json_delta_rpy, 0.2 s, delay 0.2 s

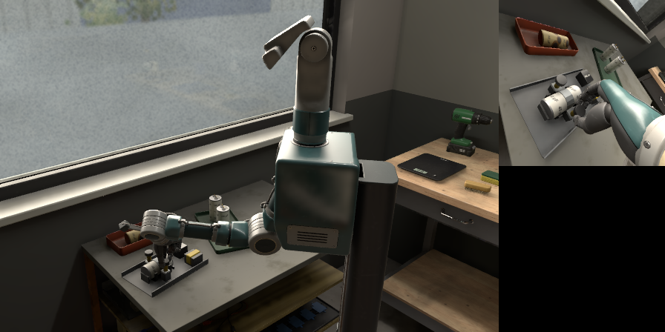R 499 -291 896, 1 -1 -100, -2 -100 1, 20, tips 15 30 124, 24 65 125, 6 66 125, -10 43 56, -22 41 51. Base. Camera 31 973 1800, 14 -91 -39, -99 -16 1

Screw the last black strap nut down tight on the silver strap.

{"arm": {"position": {"x": -1.0, "y": -0.2, "z": 0.3}, "rotation": {"roll": 0.0, "pitch": -0.2, "yaw": -0.3}, "grip": 0.05, "thumb": {"thumb_x": -1.1, "thumb_y": -2.0, "thumb_z": 1.0}, "index": {"index_x": 1.0, "index_y": 1.1, "index_z": 0.0}, "middle": {"middle_x": 0.0, "middle_y": 1.1, "middle_z": 0.0}}}
